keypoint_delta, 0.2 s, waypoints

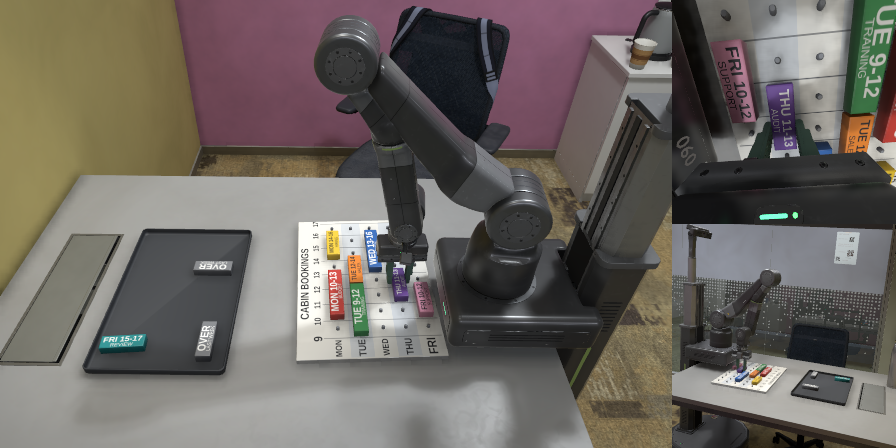R 156 901 878, 0 100 0, -100 0 -5, 31. Base. Camera 932, 1 64 77, 100 -1 0

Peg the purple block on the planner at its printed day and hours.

R500500500512501500490501499 B500500500
